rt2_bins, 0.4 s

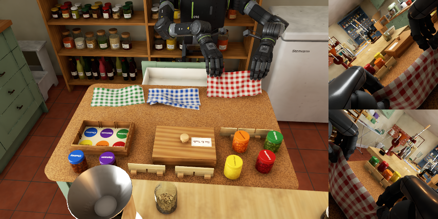R 751 57 968, 35 14 -93, 86 35 37, 0, tips 15 45 122, 24 56 125, 5 55 125, -13 50 122, -28 52 109. L 755 216 961, 34 -13 -93, -86 34 -37, 0, tips 15 -45 122, 19 -58 126, 3 -57 125, -13 -52 122, -27 -53 109. Base. Camera 1715 -55 1590, -75 -10 -66, -11 99 -3

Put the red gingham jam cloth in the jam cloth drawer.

0 93 119 139 125 136 128 255 128 128 128 128 128 128 128 128 128 128 128 128 128 128 128 93 118 139 131 136 128 255 128 128 128 128 128 128 128 128 128 128 128 128 128 128 128 128 128 128
